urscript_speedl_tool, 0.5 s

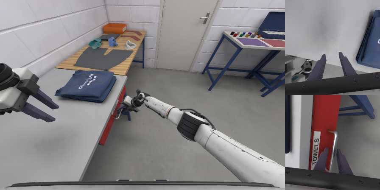R -168 621 400, -69 71 12, 70 70 -12, 30. L -357 325 199, -2 100 8, -26 -8 96, 46. Base. Head 0 48. Camera 1327, 0 74 67, 100 0 0

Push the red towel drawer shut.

speedl(in_tool([0.002, -0.002, -0.019, 0.01, 0.00, 0.00]), a=5) # right
rq_move(196) # right
speedl(in_tool([0.000, 0.000, 0.000, 0.00, 0.00, 0.00]), a=5) # left
rq_move(164) # left
set_base([0.000, 0.000, 0.000])
set_head([0.00, 0.00])
